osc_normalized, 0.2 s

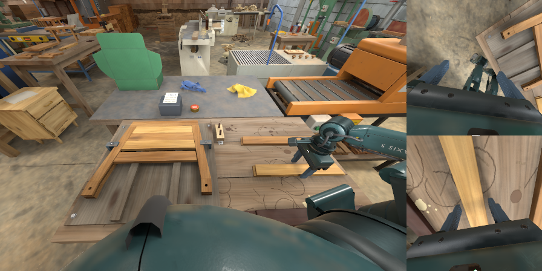R 265 -471 25, -1 1 -100, 96 -28 -1, 62. L 242 359 269, 1 0 -100, 50 -87 0, 110. Base. Head -17 46. Camera 106 -24 501, 66 -20 -72, -29 -96 0

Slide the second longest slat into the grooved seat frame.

[-0.003, 0.000, -0.048, 0.000, 0.000, 0.000, -0.12, 0.000, 0.000, 0.000, 0.000, 0.000, 0.000, -1.00, 0.000, 0.000, 0.000, 0.000, 0.000]
